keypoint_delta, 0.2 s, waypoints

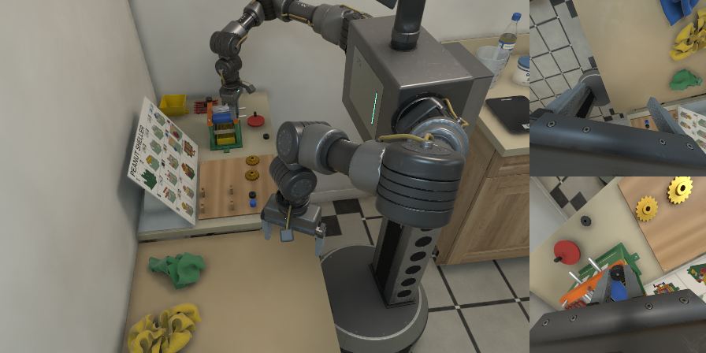R -165 914 1277, 0 100 0, -27 0 -96, 22. L 22 745 545, -1 100 0, -92 0 40, 110. Base. Camera 1059, -4 70 71, 100 6 0

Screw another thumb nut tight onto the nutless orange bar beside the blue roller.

R500500500488500517511500484 L500500500 B500500500
